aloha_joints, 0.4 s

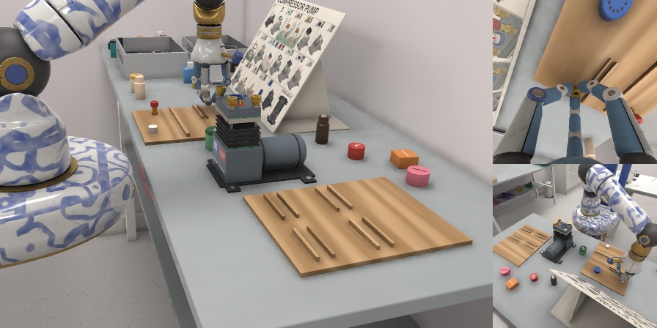R joints -15 56 52 79 -46 67 -111, 455 388 39, 1 0 -100, -100 -6 -1, 11, tips 0 -12 146, 13 7 146, -13 8 147. Torso joints 541. Base. Camera 167 -825 406, 28 87 -40, 96 -29 3
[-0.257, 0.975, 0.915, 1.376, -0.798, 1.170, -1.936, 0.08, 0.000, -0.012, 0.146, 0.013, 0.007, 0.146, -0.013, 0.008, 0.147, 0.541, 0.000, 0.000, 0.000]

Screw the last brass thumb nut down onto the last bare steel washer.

[-0.087, 0.813, 0.974, 1.534, -0.715, 1.175, -1.942, 0.00, 0.000, -0.002, 0.141, -0.002, -0.001, 0.138, 0.002, -0.001, 0.139, 0.541, 0.000, 0.000, 0.000]
